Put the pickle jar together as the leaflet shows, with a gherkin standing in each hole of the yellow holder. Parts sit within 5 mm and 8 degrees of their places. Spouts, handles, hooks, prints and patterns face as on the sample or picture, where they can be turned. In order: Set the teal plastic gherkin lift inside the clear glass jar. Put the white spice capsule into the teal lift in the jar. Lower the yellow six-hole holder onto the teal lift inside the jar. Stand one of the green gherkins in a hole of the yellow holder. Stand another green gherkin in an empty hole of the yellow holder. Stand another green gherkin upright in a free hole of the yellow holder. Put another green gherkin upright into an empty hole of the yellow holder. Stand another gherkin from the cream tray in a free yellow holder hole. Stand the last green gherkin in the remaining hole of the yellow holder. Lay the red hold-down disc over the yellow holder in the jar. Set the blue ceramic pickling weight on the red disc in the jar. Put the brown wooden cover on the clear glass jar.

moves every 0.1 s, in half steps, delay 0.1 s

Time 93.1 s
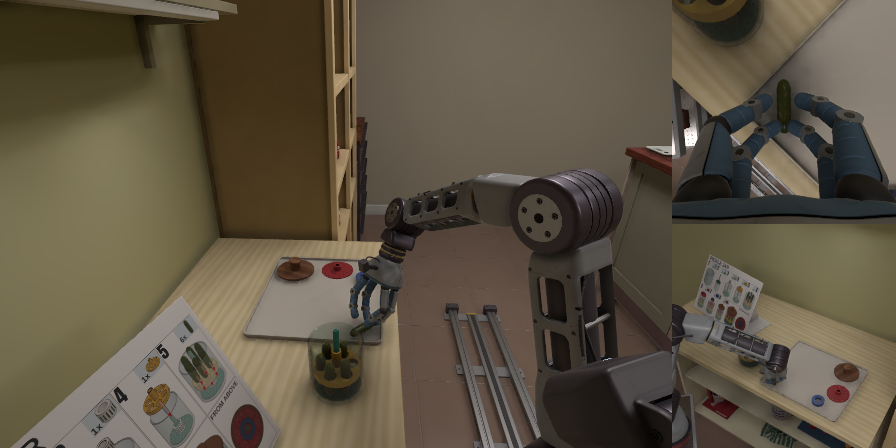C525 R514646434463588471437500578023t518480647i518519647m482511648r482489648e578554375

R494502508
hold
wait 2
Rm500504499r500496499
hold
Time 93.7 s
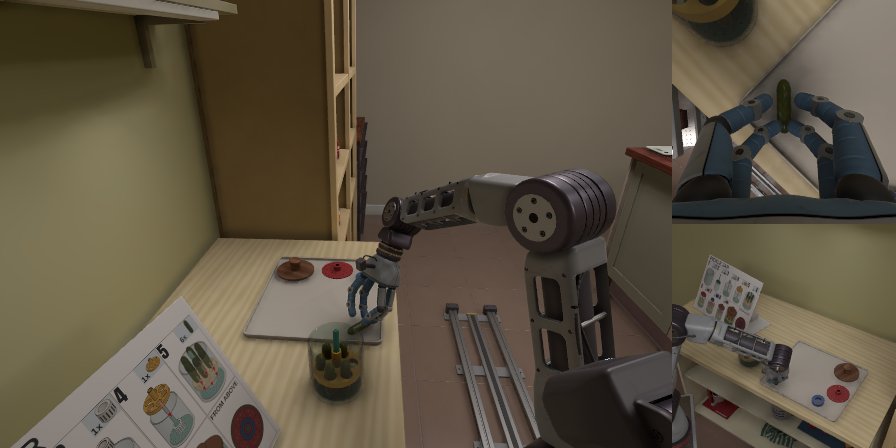C525 R513646436463588471437500578023t518480647i518519647m482511648r482489648e577554376

hold
R500500500m500505500r500495500
Rm500505500r500494500
Rm500505500
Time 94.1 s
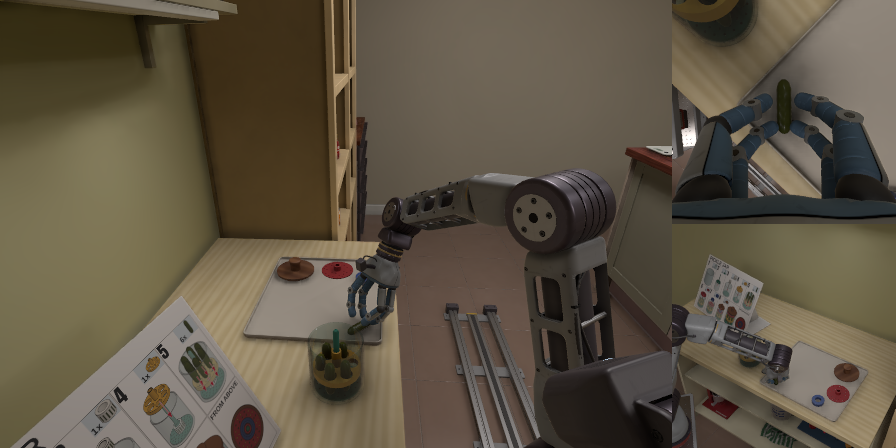C525 R513646436463588471437500578023t518480647i518519647m482516647r482484647e577554376

Rm500504500r500496500
Rm500503500
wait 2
R500506500
R500512500
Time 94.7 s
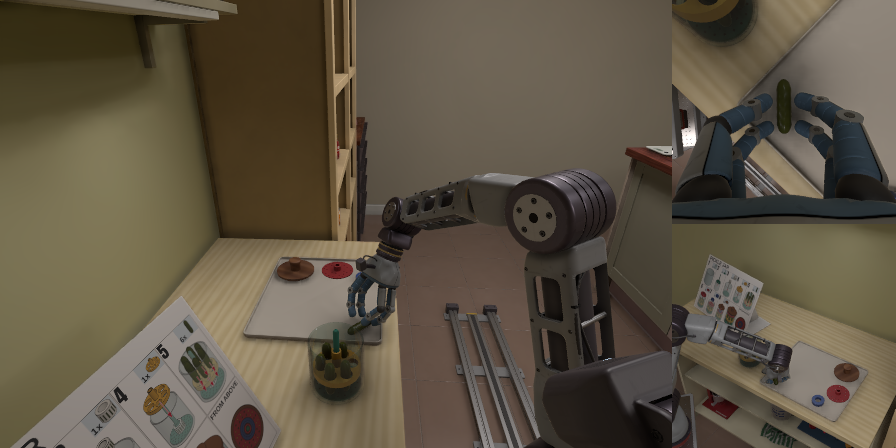C525 R513646436463588471437500578023t518480647i518519647m482521647r482479647e577554376

R501512498
hold
R500500500
hold
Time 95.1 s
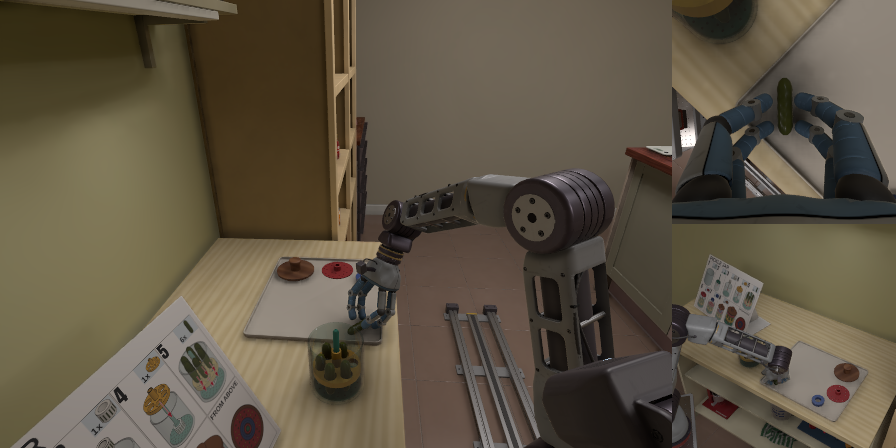C525 R513648435463588471437500578023t518480647i518519647m482521647r482479647e576554377

hold
hold
Rm500496501r500504501
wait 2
Rm500495500r500505500
Rm500495500r500505500
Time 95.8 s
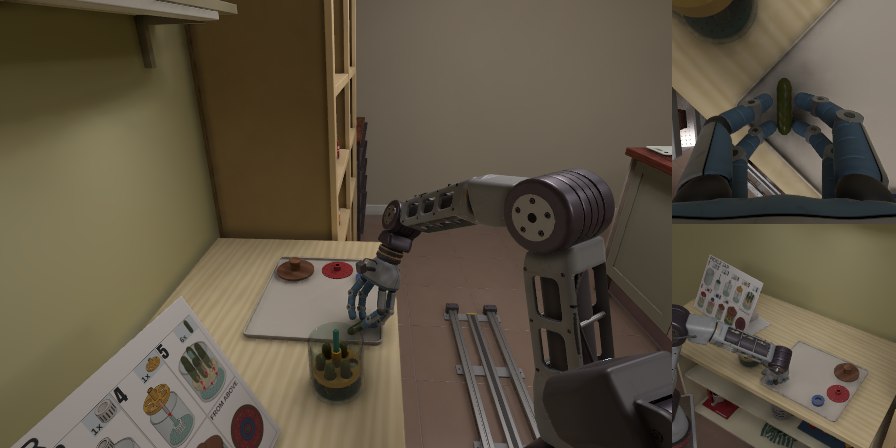C525 R513648435463588471437500578023t518480647i518519647m482517648r482483648e576554377

Rm500494499r500506499
Rm500494499r500506499
Rm500493498r500507498
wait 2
R501484494501502498500
R505468482505506494500
R508464462511512488500
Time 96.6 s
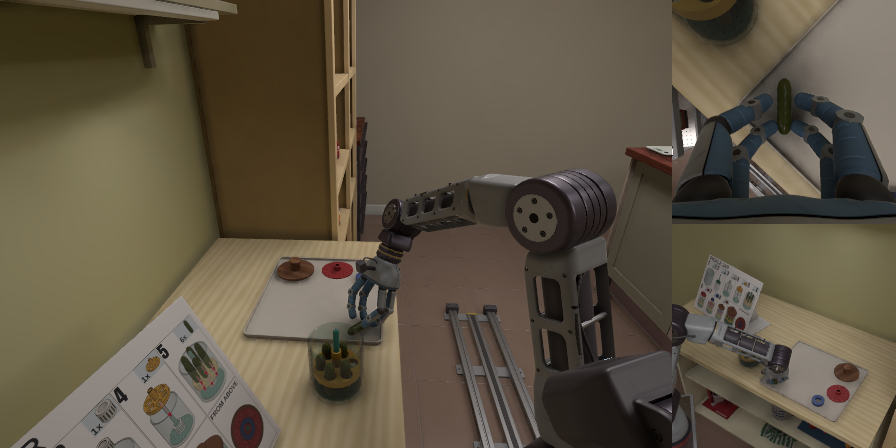C525 R513646435464589471438500579023t518480647i518519647m482515648r482485648e577554376

R513472444515516480500
R514478433515518476500
R515478431515520474500
R515478431516520472500
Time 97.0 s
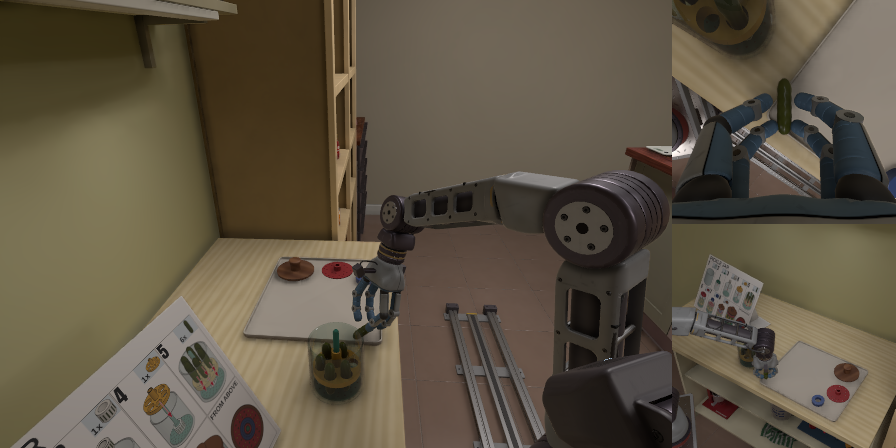C525 R516640424474595484447500585023t518480647i518519647m482515648r482485648e583551362

R515478431515520472500
R515480431512520472500
R513476435512520472500
R501464442509518478500
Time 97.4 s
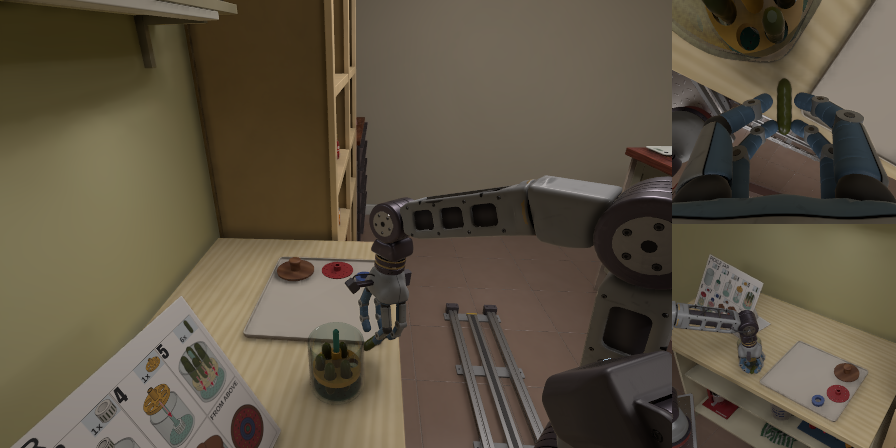C525 R520636410492600497460499591023t518480647i518519647m482515648r482485648e590549350

R484452452506514485500
R474446467498508499500
R468444479493502514500
R470446489490500524500
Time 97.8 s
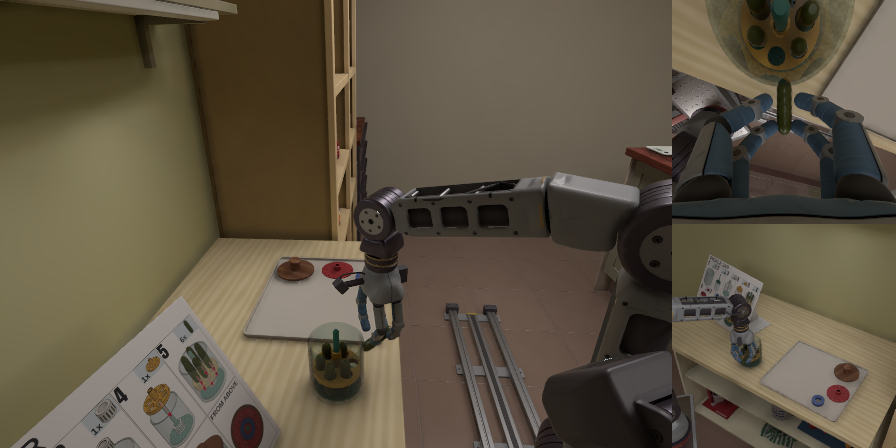C525 R517626401499600500467499594023t518480647i518519647m482515648r482485648e594550347

R471448492491498527500
R469448491492500525500
R463442488492500520500
R460440486495506513500
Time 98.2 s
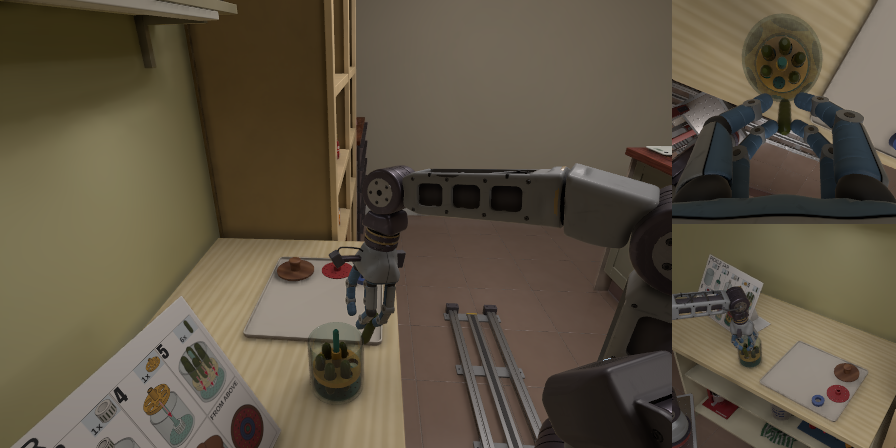C525 R509614399480598494467500594023t518480647i518519647m482515648r482485648e596550345

R460446486498510504500
R467466485502516492500
R477488488504518484500
R483502489506520480500
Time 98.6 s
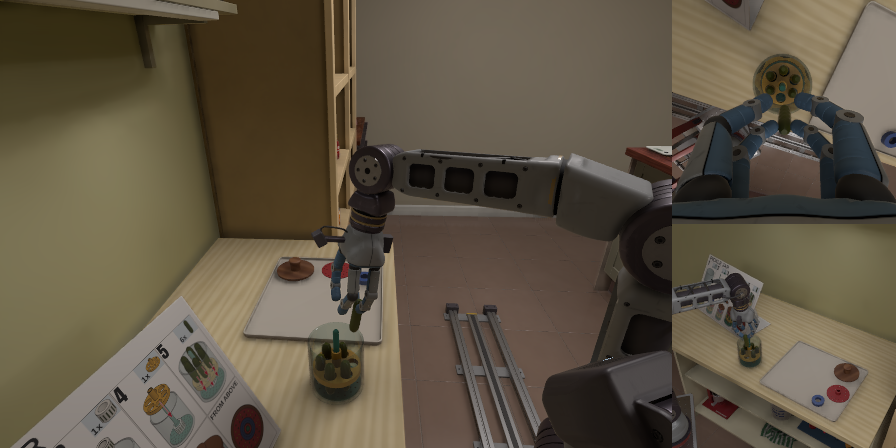C525 R503606396482598496475500597023t518480647i518519647m482515648r482485648e594550347

R485506490504520479500
R487506491502516483500
R492504494502510487500
R495502497501506494500
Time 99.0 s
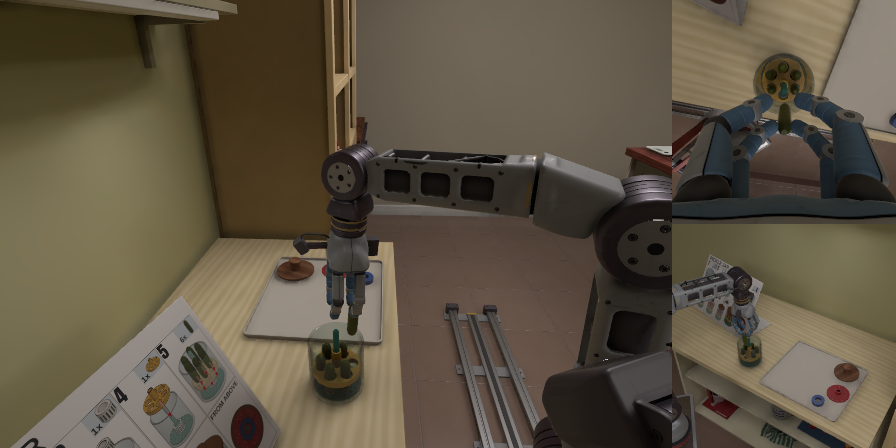C525 R500607394495600500487499599023t518480647i518519647m482515648r482485648e587550351

hold
hold
hold
R500516500499500497500
R498536499501500494500
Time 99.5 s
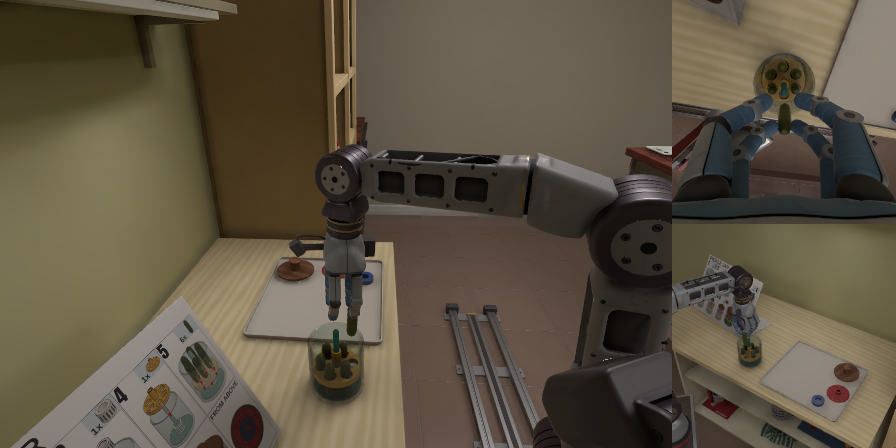C525 R500607394496600500489499599023t518480647i518519647m482515648r482485648e587550351

R496556498
R499562497
R501560498
R500552500
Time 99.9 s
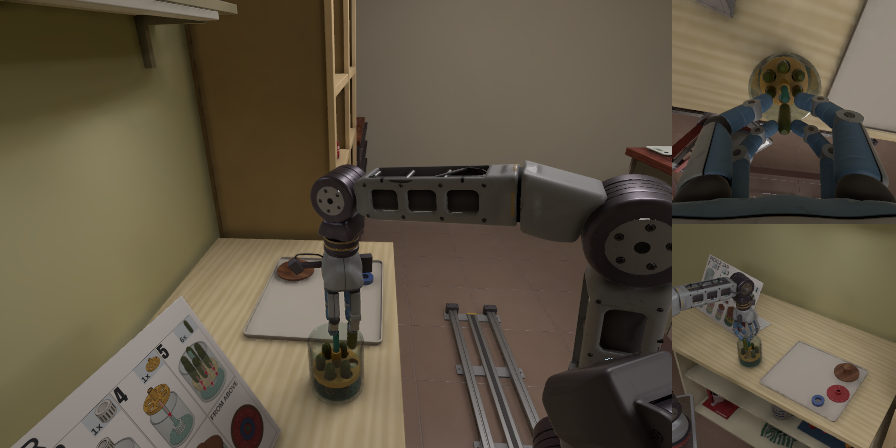C525 R500617394499600501489499599023t518480647i518519647m482515648r482485648e585550352

R500540500
R500530500
R500516500
hold
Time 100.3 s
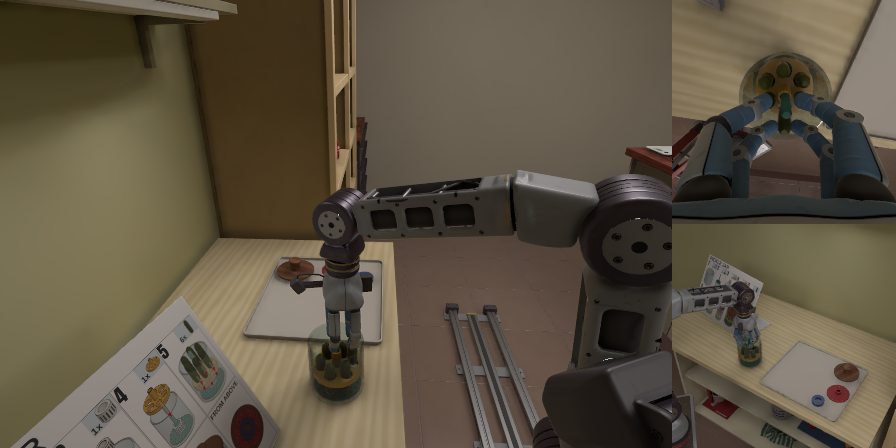C525 R500626394499600501489499599023t518480647i518519647m482515648r482485648e585550352

R500500500
hold
Rm500505500r500495500
hold
hold
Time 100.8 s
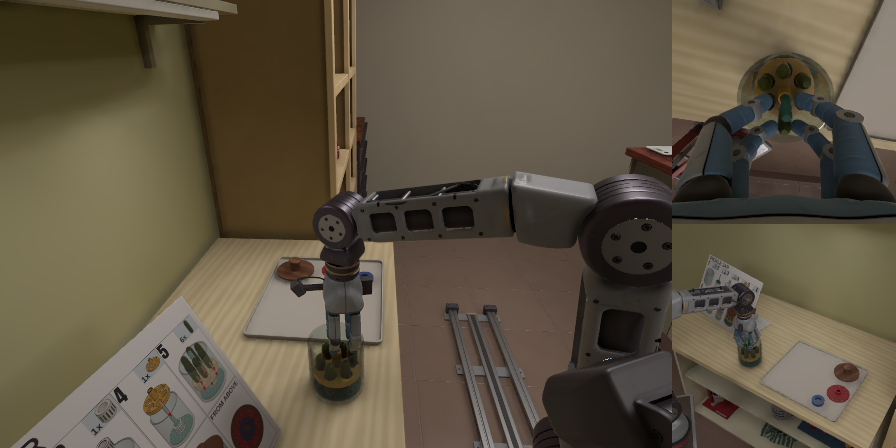C525 R500627394499600501489499599023t518480647i518519647m482518648r482482648e584550352

Rm500503499r500497499
Rm500500499r500499499
Rr500500499
hold
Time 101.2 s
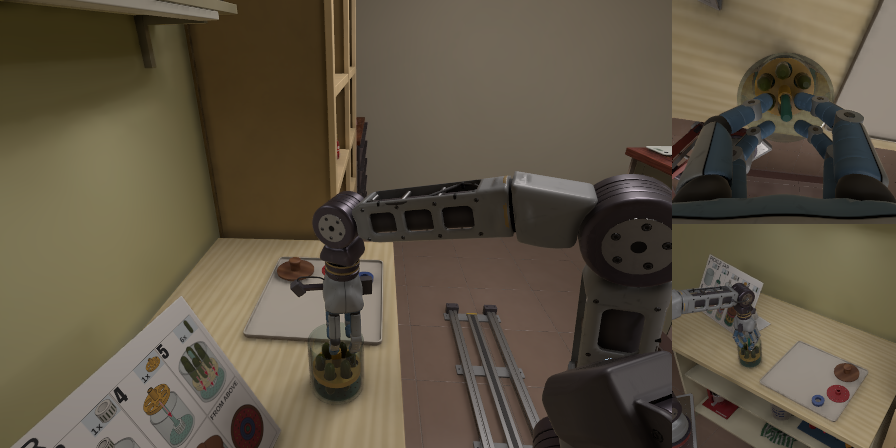C525 R500627394499600501489499599023t518480647i518519647m482520648r482481647e584550352

hold
hold
hold
R500478500500502500500m500500499
R500456504499504502500
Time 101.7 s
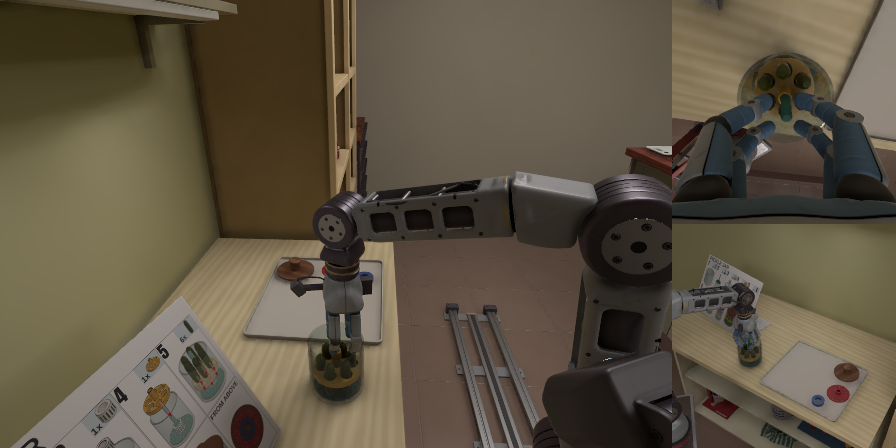C525 R500627394499600501489499599023t518480647i518519647m482519647r482481647e584550352

R497436523500510504500
R493436548498518508500
R488456579499524511500
R486486601501526512500
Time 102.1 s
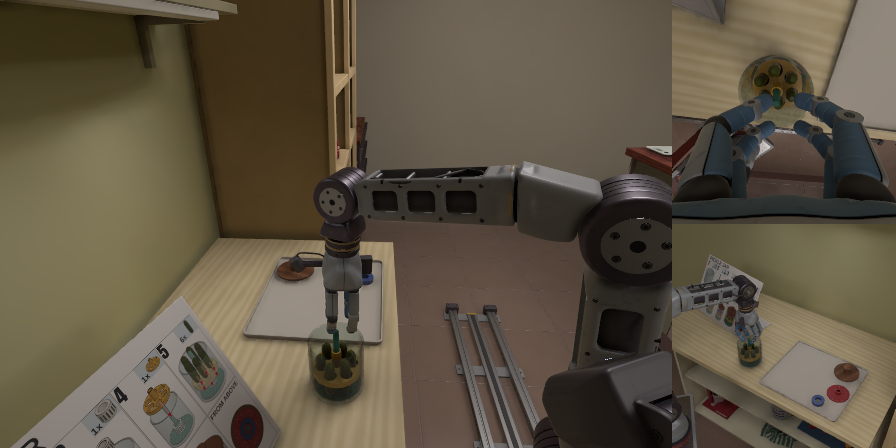C525 R499616399496600500496500600023t518480647i518519647m482519647r482481647e584550353

R484504611501526512500
R484506611501526512500
R484506611503526511500
R485506609505528512500
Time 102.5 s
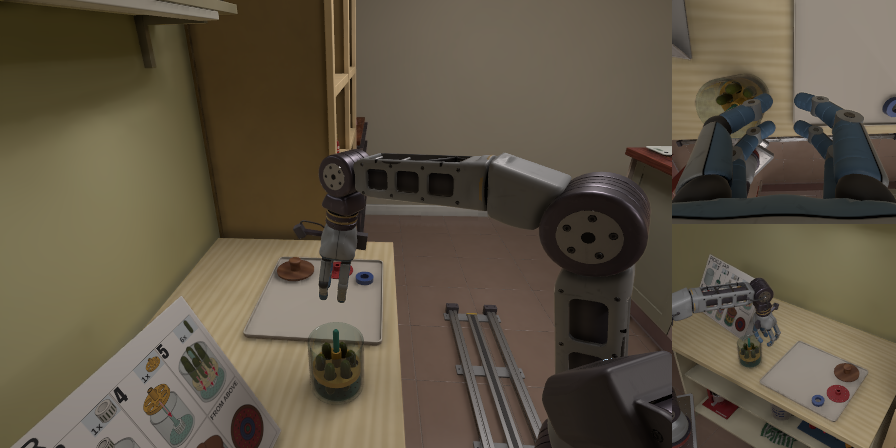C525 R495614420488599501514501599023t518480647i518519647m482519647r482481647e577551360

R486508610505528512500
R488512611505528512500
R491518610507528513500
R494522607506530514500
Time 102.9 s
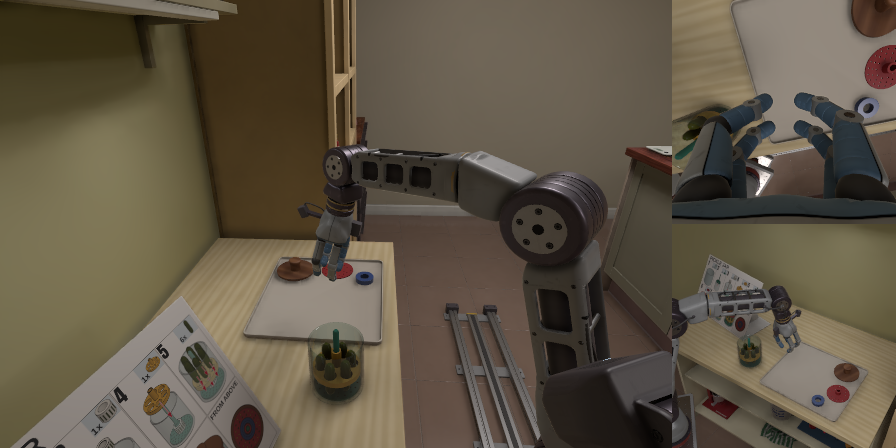C525 R492616443481598507533500594023t518480647i518519647m482519647r482481647e570554370

R497528606506532514500
R502534606509534514500
R506540602510534512500
R508544598511534513500
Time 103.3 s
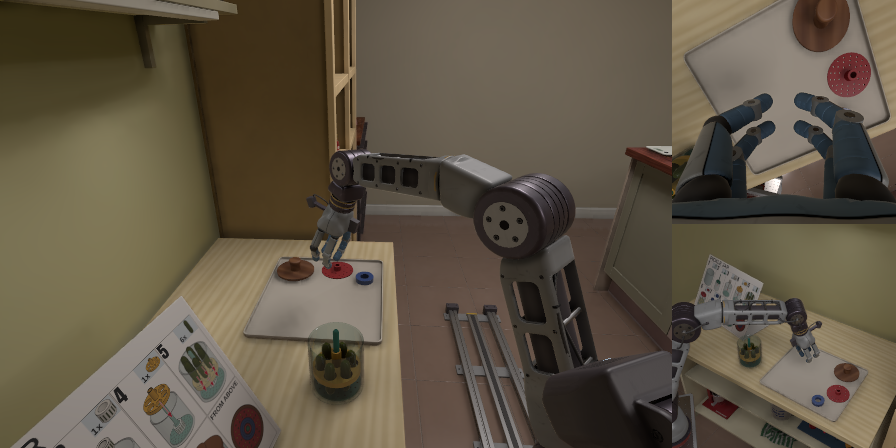C525 R491621465474595516554500584023t518480647i518519647m482519647r482481647e566558381

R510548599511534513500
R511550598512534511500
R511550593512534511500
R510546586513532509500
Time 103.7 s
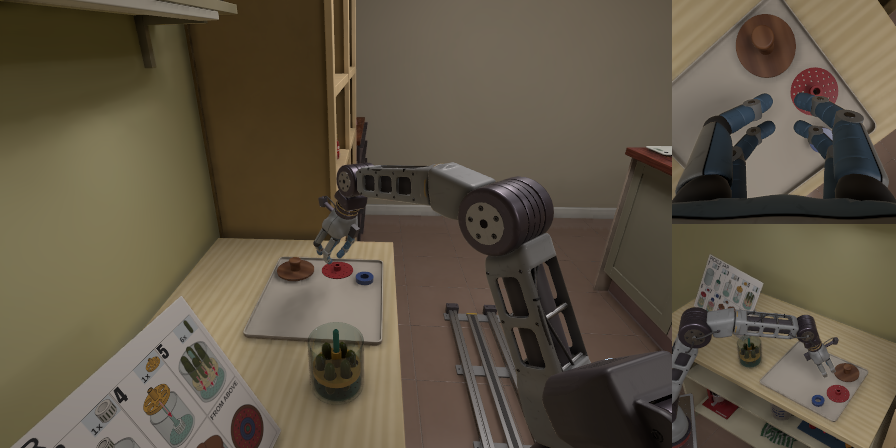C525 R493631486472591529572500569023t518480647i518519647m482519647r482481647e563562390

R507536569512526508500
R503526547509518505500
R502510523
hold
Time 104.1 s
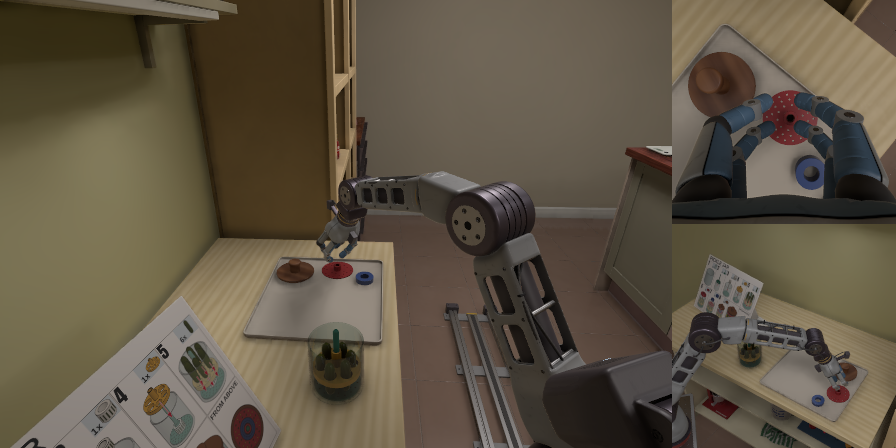C525 R495639501474587541584500554023t518480647i518519647m482519647r482481647e561566397

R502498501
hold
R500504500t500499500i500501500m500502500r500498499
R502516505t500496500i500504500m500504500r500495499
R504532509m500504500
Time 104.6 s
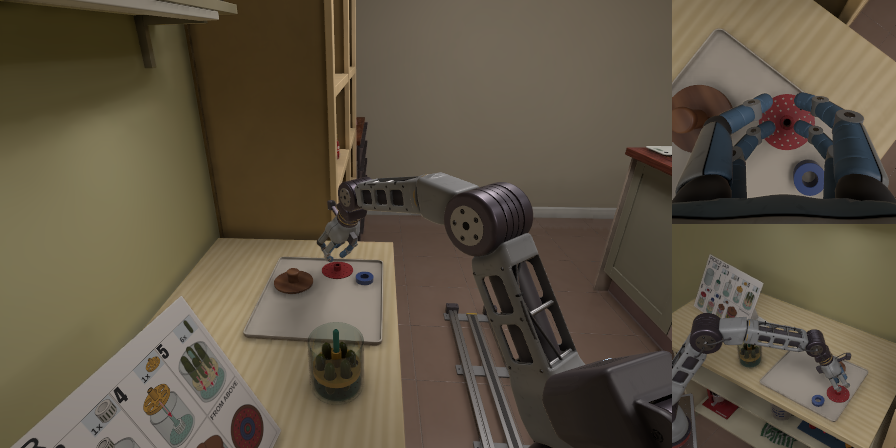C525 R495639502474587542584499554024t518480647i518520647m482520647r482481647e561566397

R504540506r500497500
R501536503
R500522500
R500508500
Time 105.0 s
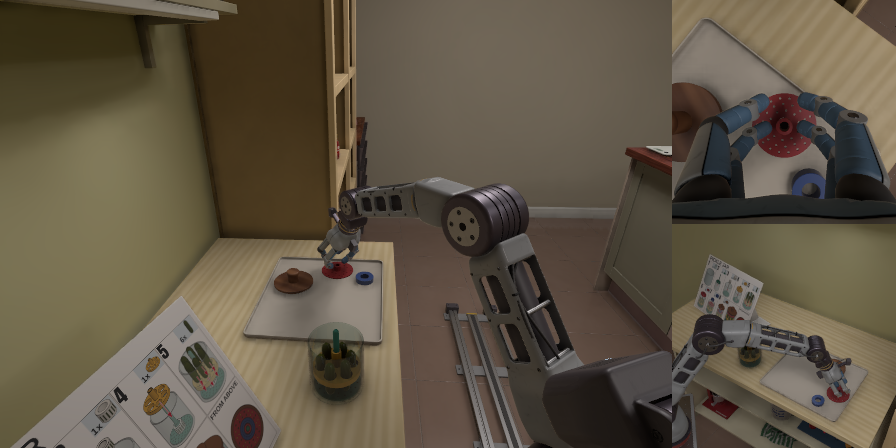C525 R496646503474587542584499554031t518477647i518523647m482523647r482477646e560567399

hold
R500500500
Rm500495501r500505501
hold
hold
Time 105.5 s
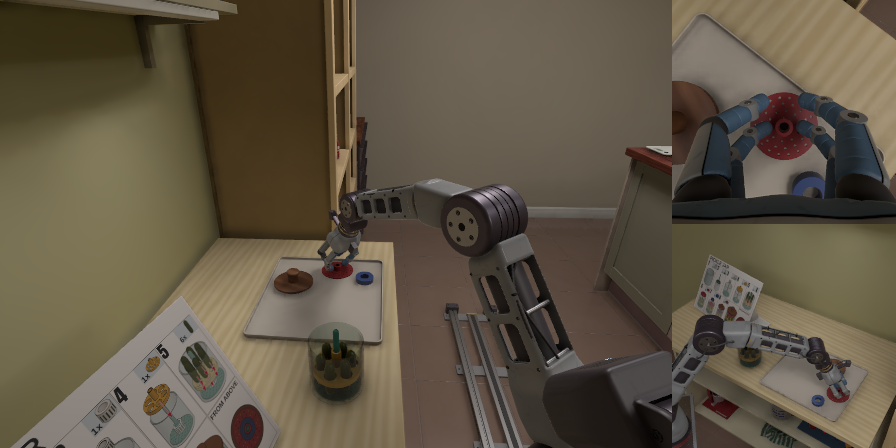C525 R496647503474587542584499554031t518476647i518523647m482522647r482478647e560568399

Rm500495501r500504501
Rm500494500r500505501
Rm500494500r500506500
Rm500493499r500507499
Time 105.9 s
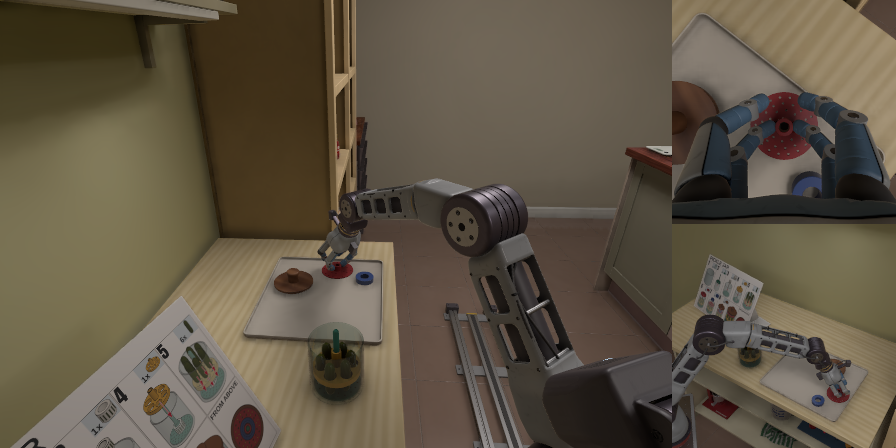C525 R496647503474587542584499554031t518476647i518523647m482517648r482482648e560568399

Rm500492498r500508498
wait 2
R500486491
R499470475500498500500
R498458447500492500500
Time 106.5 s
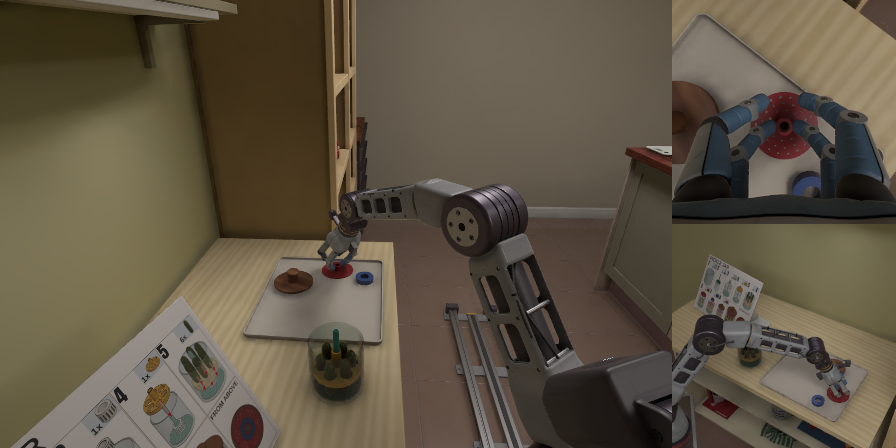C525 R496646503474587542584499554031t518476647i518523647m482517649r482483649e560567399

R499458423500488500500
R498456407500484500500
R498456402500484500500
R499458401498484499500
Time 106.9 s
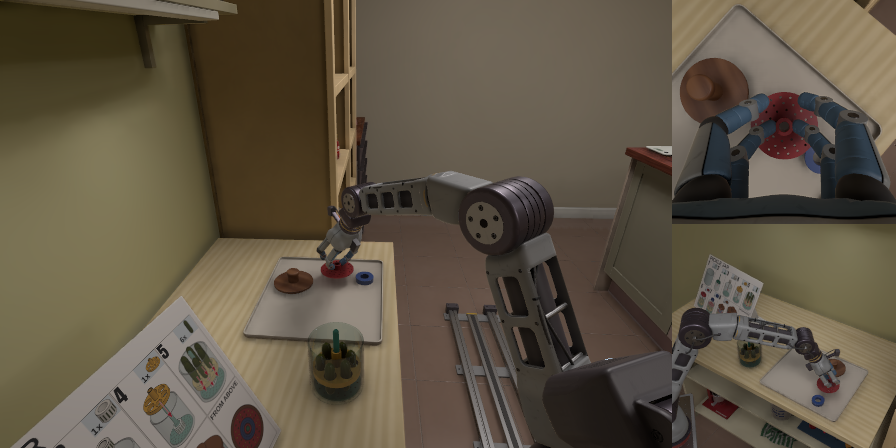C525 R495638489471587540580499560031t518476647i518523647m482517649r482483649e565560387

R499458401498484499500
R498458402498484499500
R498456402500484500500
R498456402499484502500
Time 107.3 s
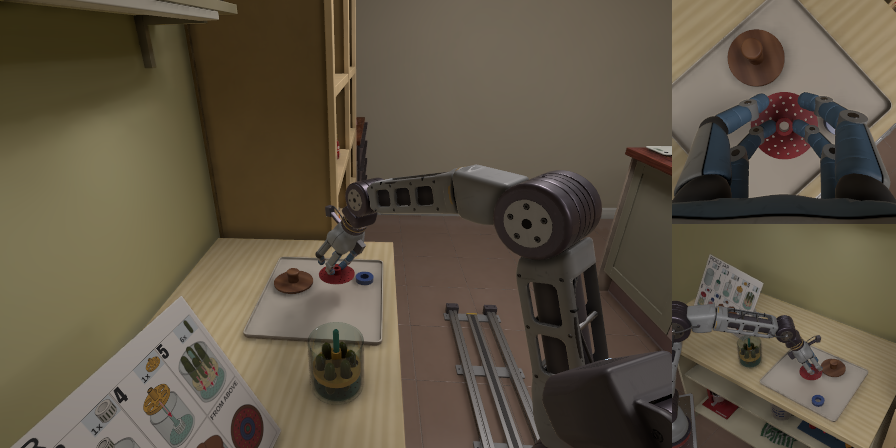C525 R495629468467587536573499568031t518476647i518523647m482517649r482483649e573554373

R497456400497484501500
R499458401498484499500
R498458402498484499500
R498458402498484499500
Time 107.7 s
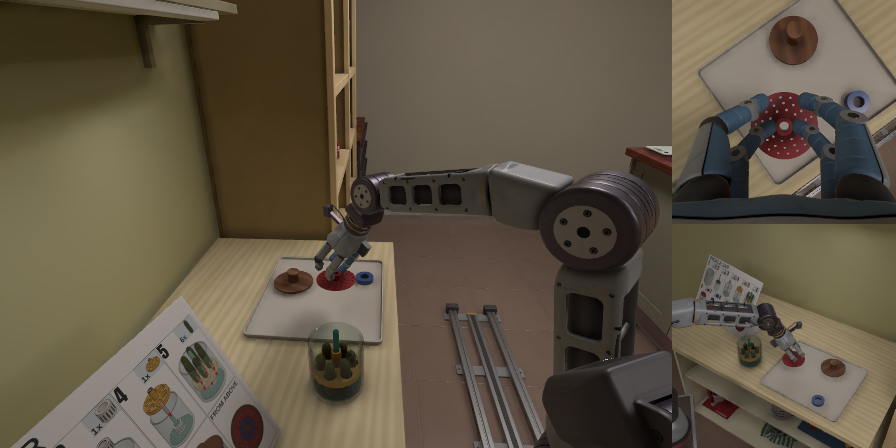C525 R495619445463587532564499577031t518476647i518523647m482517649r482483649e584550356

R498458402498484499500
R499458401500484500500
R497462400500484500500
R498472398500484500500
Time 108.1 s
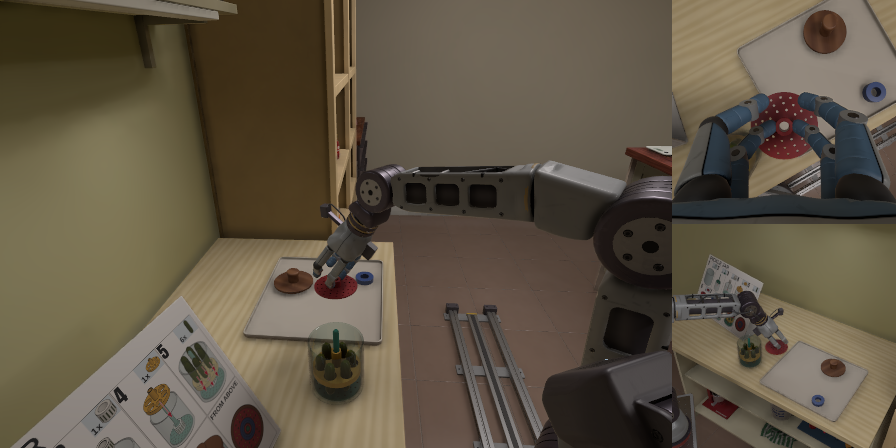C525 R494611428460587528556499583031t518476647i518523647m482517649r482483649e591549349

R499484396497484501500
R500502399497486501500
R498514407498490499500
R498520429498492499500
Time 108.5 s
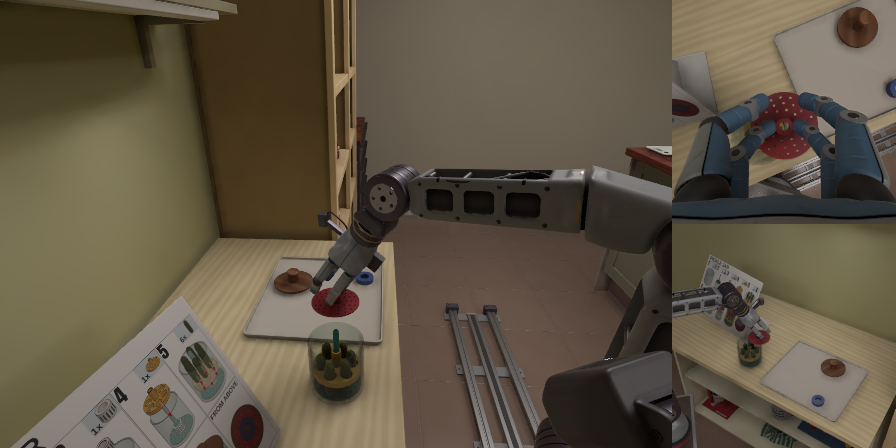C525 R494608407457587524547499588031t518476647i518523647m482517649r482483649e602550342

R498516452
R498512477
R500504491500498500500
hold
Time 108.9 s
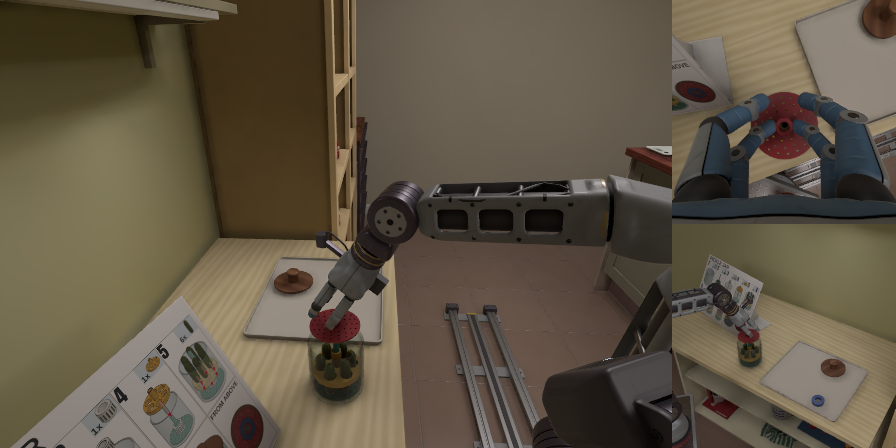C525 R494611395456587522544499590031t518476647i518523647m482517649r482483649e607551342

hold
hold
hold
R502510501
R504520502
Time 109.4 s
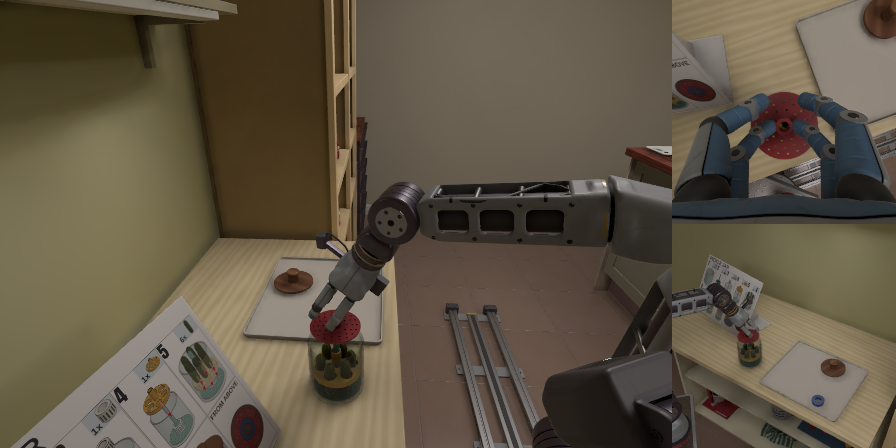C525 R494611395456587522543499590031t518476647i518523647m482517649r482483649e607551341

R504528502
R502532501
R500542500
R500548500
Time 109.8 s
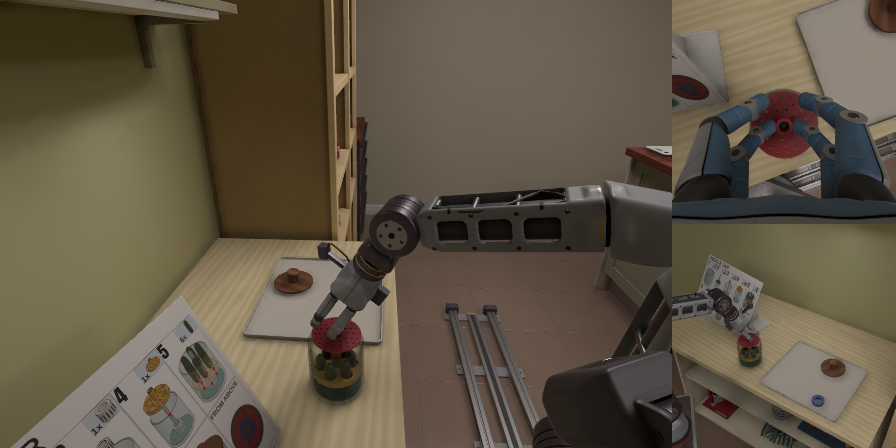C525 R494617396456587522543499590031t518476647i518523647m482517649r482483649e607551341

R501544498
R501532498
R500516500
hold
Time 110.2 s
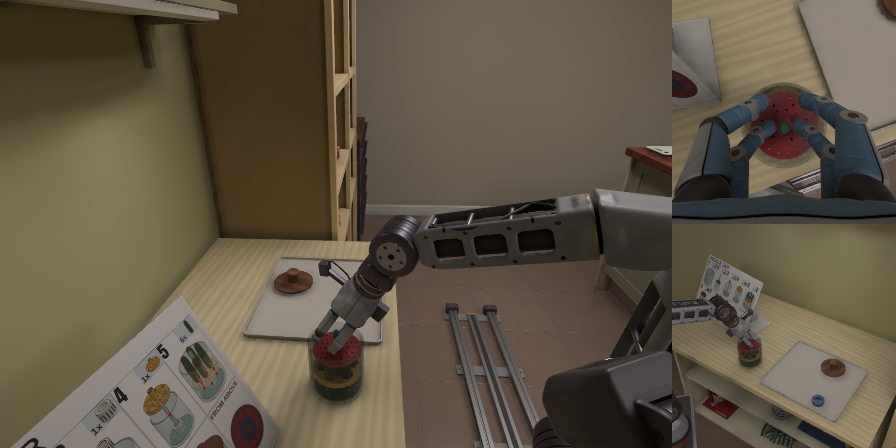C525 R495626395456587522543499590031t518476647i518523647m482517649r482483649e606551342

R500500500
hold
Rm500506500r500495500
Rm500505500r500494500
Rm500505499r500494500
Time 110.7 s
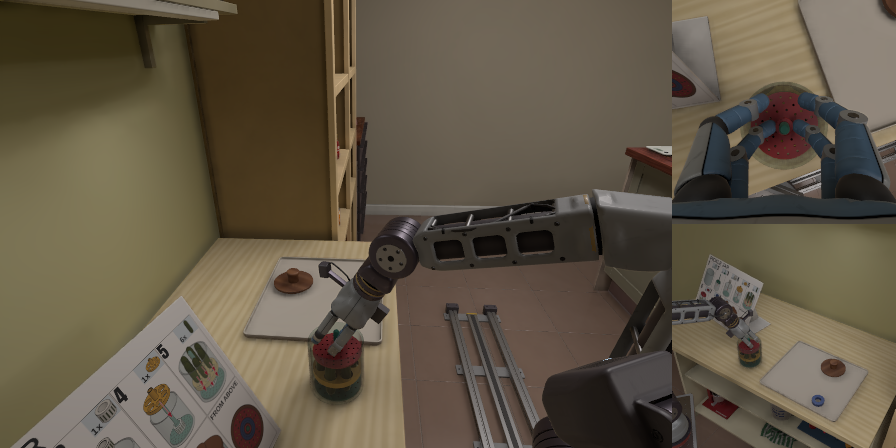C525 R494626396456587522543499590031t518476647i518523647m482519649r482482649e605551342

Rm500504499r500496499
Rm500502499r500499499
Rm500501499r500500499
Rr500500499
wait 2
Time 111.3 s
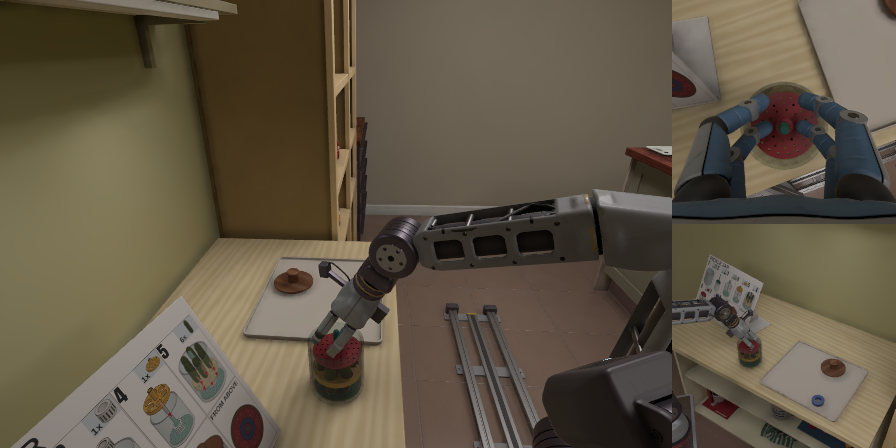C525 R494626396456587522543499590031t518476647i518523647m482523647r482477647e605551342

hold
R500480500t500497500i500503500m500504500r500496500
R502458505500502500500t500494500i500506500m500507500r500493500
R506440523500508500500t500491500i500509500m500510500r500490500
R508440545498512499500t500490500i500511500m500511500r500489500
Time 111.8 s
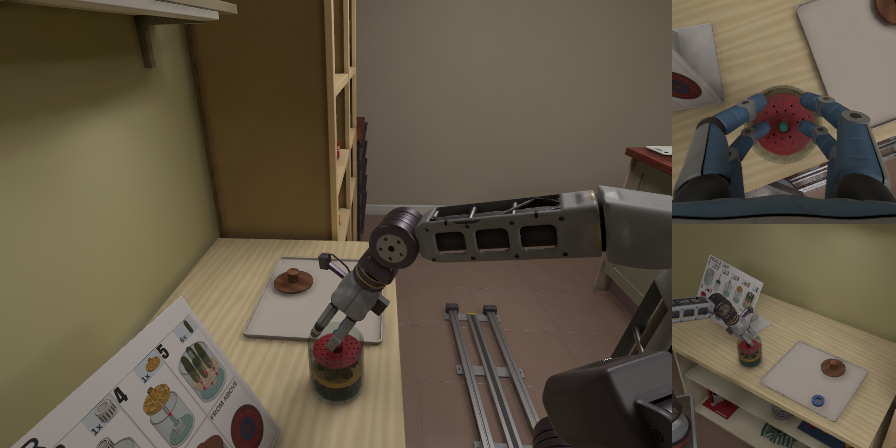C525 R495620396456587522544499590039t518472647i518527647m482527647r482473647e606551342

R514470573499516497500t500491500i500509500m500509500r500491500
R518506592499518497500i500506500
R520530602499520497500
R520532602499520497500
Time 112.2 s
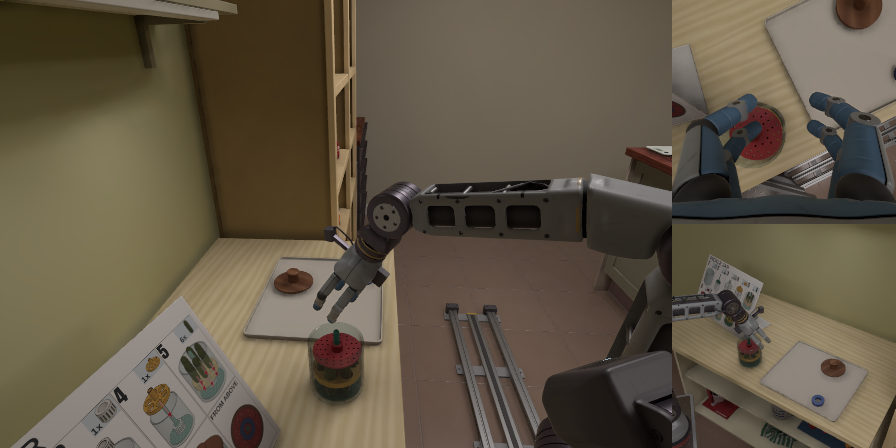C525 R498617415461588526555500583059t518462647i518537647m482537647r482463647e599550343

R520534602499520497500
R522532601499518497500
R522532601501518498500
R521532603501520498500
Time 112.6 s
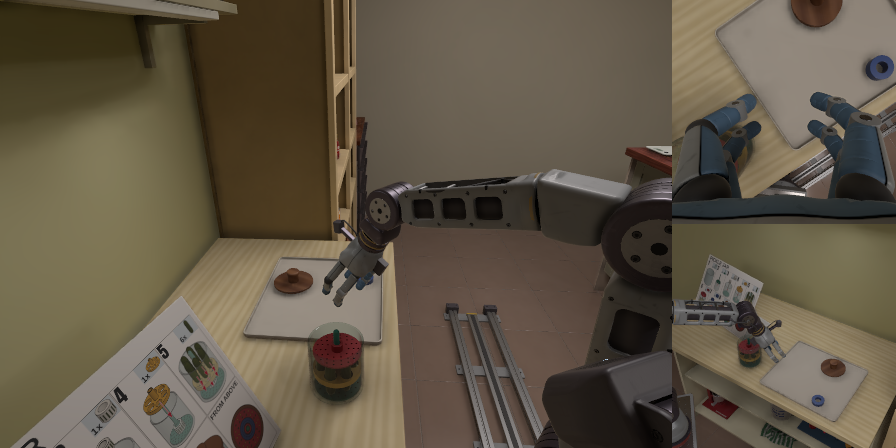C525 R502623433465589529565500576060t518462647i518537647m482537647r482463647e592549348

R520532602499520497500
R521534603499520497500
R522532601499518497500
R522532601498518499500
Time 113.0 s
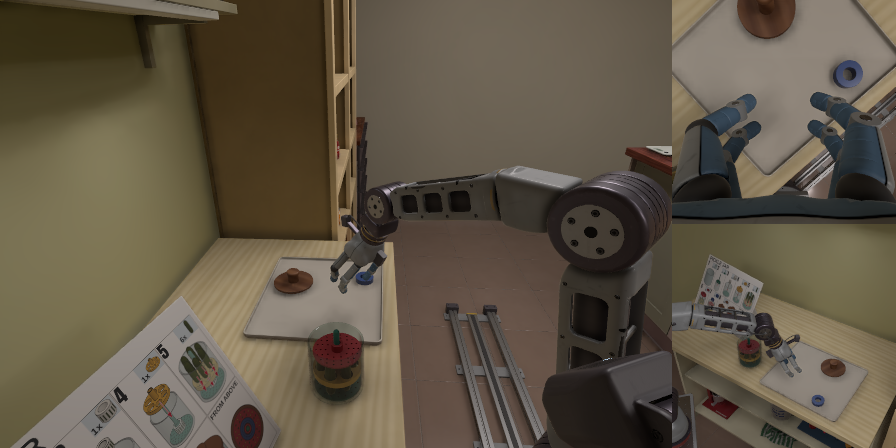C525 R507630454471590533575500567060t518462647i518537647m482537647r482463647e583550359

R520532600500520500500
R520532602501520498500
R520530598499518497500
R519530591499516497500
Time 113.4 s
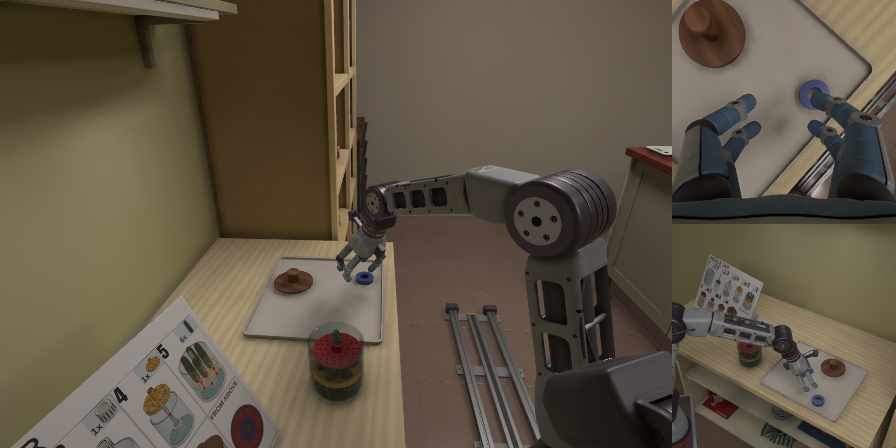C525 R511636475476591535583500556060t518462647i518537647m482537647r482463647e575554373

R515522571500514500500
R510516550500510500500
R505506525
hold
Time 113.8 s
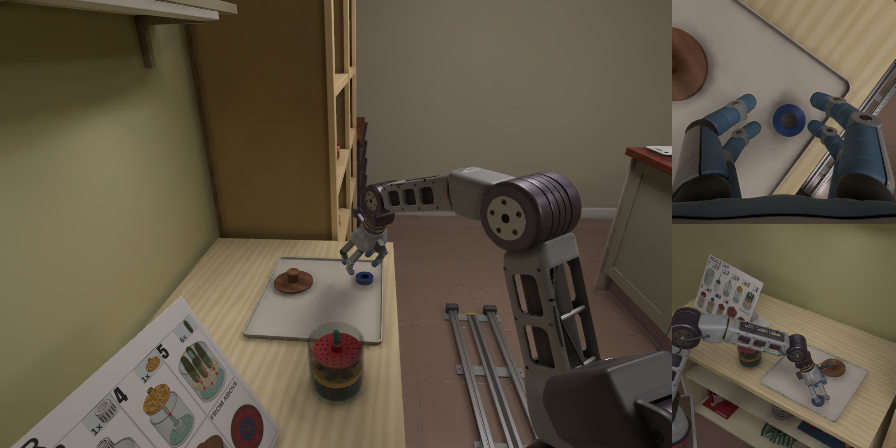C525 R514641489480591536587500549060t518462647i518537647m482537647r482463647e571558386

R500498500
hold
R500502500
R504516502
R507532504
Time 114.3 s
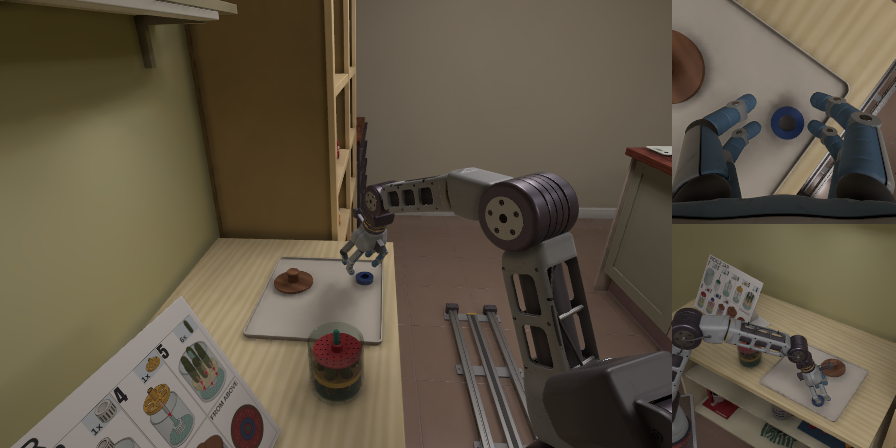C525 R514641489480591536587500549060t518462647i518537647m482537647r482463647e571558386

R507540504
R504536502
R500522500
hold
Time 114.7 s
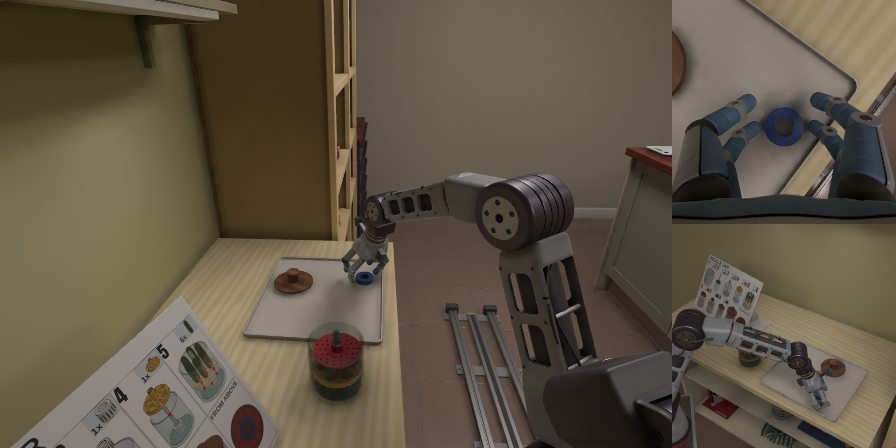C525 R515648489480591536587500549060t518462647i518537647m482537647r482463647e570559388

R500500500
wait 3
Rm500491500r500509500
Rm500495502r500505502
Rm500495502r500505502
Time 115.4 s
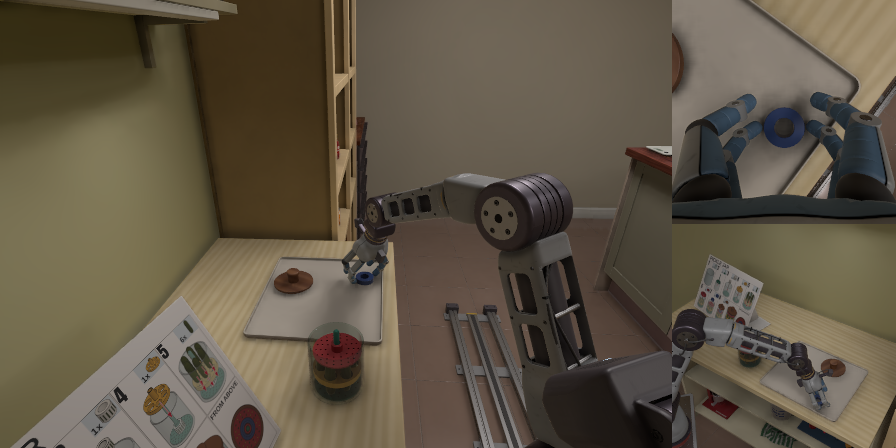C525 R515649489480591536587500549060t518462647i518537647m482534647r482466647e570559388

Rm500494502r500506502
Rm500492501r500507501
Rm500491500r500508500
Rm500490499r500510499
hold
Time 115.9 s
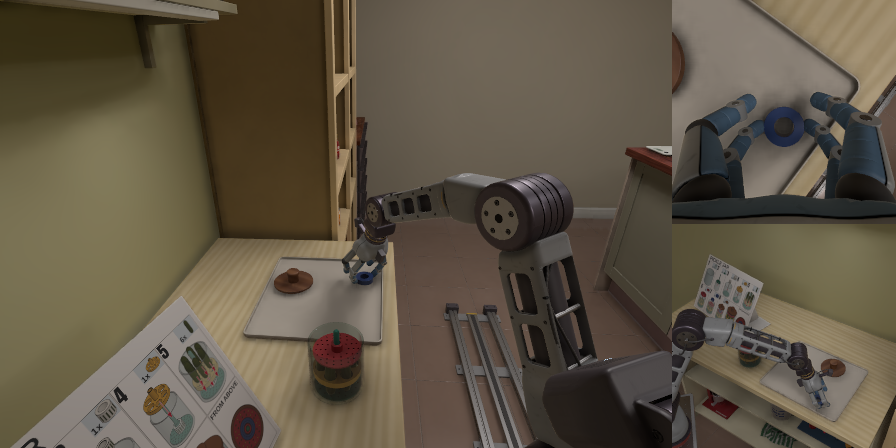C525 R515648489480591536587500549060t518462647i518537647m482530650r482468650e570559388

Rm500491499
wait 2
R497486487500498500500
R494468472500496500500
R487454442502488501500
R480452416500482500500
